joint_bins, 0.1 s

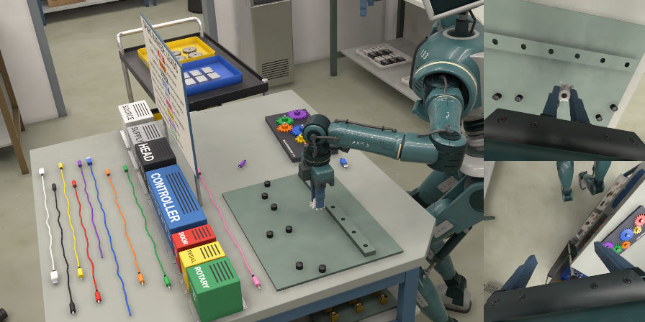R joints 157 42 -120 98 -42 104 -131, 355 -218 351, 0 0 -100, 0 100 0, 110. L joints 88 102 -80 98 91 -97 34, 302 579 92, 1 0 -100, -61 79 0, 20. Torso joints 332. Base. Camera -63 1774 986, 37 -77 -52, -92 -38 -8

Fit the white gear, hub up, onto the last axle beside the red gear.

128 128 128 128 128 128 128 255 127 122 130 137 130 128 141 0 128 128 128 128
